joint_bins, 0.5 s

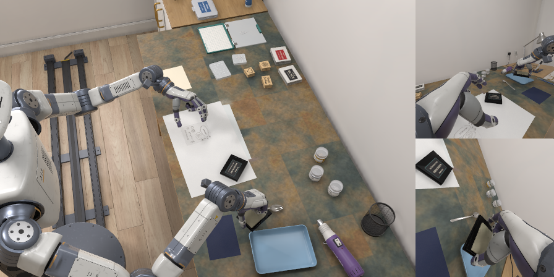R joints 63 31 -53 79 39 -71 3, 721 -213 105, 16 -31 -94, 89 46 0, 61, tips 15 -3 124, 16 100 125, 6 45 62, -11 42 56, -22 42 51. L joints 30 35 -12 99 80 -58 7, 607 171 164, 9 -72 -69, -89 25 -38, 79, tips 15 0 124, 24 -94 125, 6 -94 125, -10 -40 66, -21 -39 60. Torso joints 590. Base. Camera 433 -726 1321, 15 57 -81, 97 -26 -1

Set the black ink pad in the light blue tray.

136 116 130 89 105 126 155 122 128 128 128 128 128 128 128 128 128 128 128 128 128 128 128 139 134 105 113 120 122 31 210 128 128 128 128 128 128 128 128 128 128 128 128 128 128 128 128 128 128 128
